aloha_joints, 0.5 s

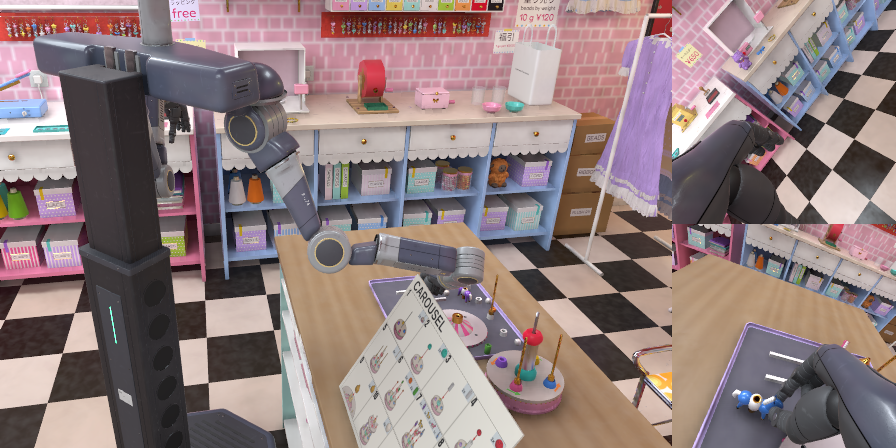R joints 81 39 -30 45 60 -98 -87, 326 -505 47, -9 30 -95, 85 53 8, 0, tips 16 36 124, 16 56 126, 6 45 63, -10 43 56, -22 41 51. L joints 21 27 11 122 1 -113 -9, 410 369 289, 0 0 -100, -92 -39 1, 96, tips 15 12 123, 21 -106 124, 4 -106 125, -13 -107 122, -28 -104 102. Torso joints 687. Base. Camera -823 -962 858, 77 47 -44, 53 -85 3
[0.364, 0.472, 0.195, 2.135, 0.013, -1.965, -0.153, 1.00, 0.015, 0.012, 0.123, 0.021, -0.106, 0.124, 0.004, -0.106, 0.125, -0.013, -0.107, 0.122, -0.028, -0.104, 0.102, 1.412, 0.673, -0.528, 0.794, 1.051, -1.707, -1.518, 0.00, 0.016, 0.036, 0.124, 0.016, 0.056, 0.126, 0.006, 0.045, 0.063, -0.010, 0.043, 0.056, -0.022, 0.041, 0.051, 0.687, 0.000, 0.000, 0.000]

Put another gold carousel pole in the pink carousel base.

[0.364, 0.472, 0.195, 2.136, 0.013, -1.965, -0.153, 1.00, 0.015, 0.012, 0.123, 0.021, -0.106, 0.124, 0.004, -0.106, 0.125, -0.013, -0.107, 0.122, -0.028, -0.104, 0.102, 1.412, 0.672, -0.528, 0.793, 1.050, -1.706, -1.519, 0.13, 0.016, 0.027, 0.124, 0.016, 0.067, 0.125, 0.006, 0.042, 0.067, -0.010, 0.039, 0.059, -0.021, 0.038, 0.054, 0.687, 0.000, 0.000, 0.000]
